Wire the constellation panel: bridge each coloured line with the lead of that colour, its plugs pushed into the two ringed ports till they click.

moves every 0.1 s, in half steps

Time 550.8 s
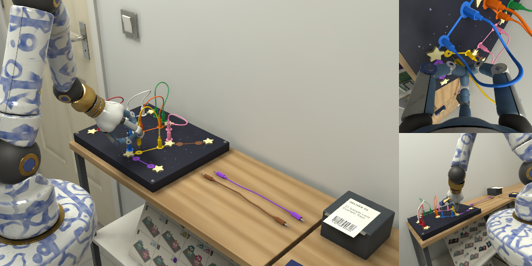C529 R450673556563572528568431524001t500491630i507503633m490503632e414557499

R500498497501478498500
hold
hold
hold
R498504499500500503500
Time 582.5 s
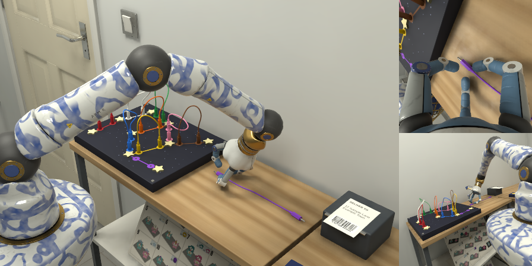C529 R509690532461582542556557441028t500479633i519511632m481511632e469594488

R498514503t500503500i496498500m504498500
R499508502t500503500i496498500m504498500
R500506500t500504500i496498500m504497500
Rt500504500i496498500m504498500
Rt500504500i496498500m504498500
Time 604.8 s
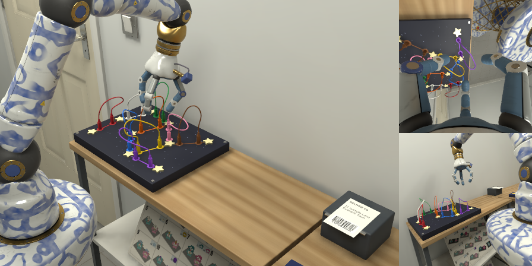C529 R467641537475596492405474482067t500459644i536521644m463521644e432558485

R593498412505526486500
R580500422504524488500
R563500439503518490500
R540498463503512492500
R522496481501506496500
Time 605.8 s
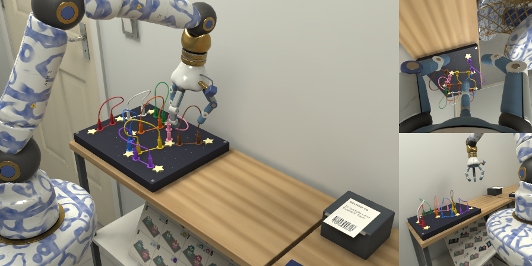C529 R485640520483599499401483498067t500459644i536521644m463521644e431556476

hold
hold
hold
hold
hold
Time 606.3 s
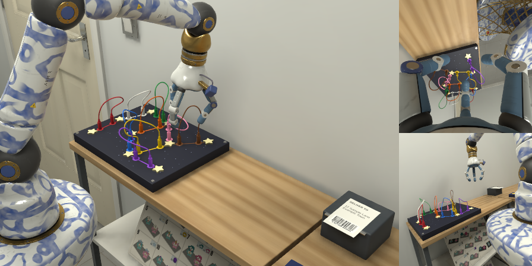C529 R485640520483599499401483498067t500459644i536521644m463521644e431556477

done
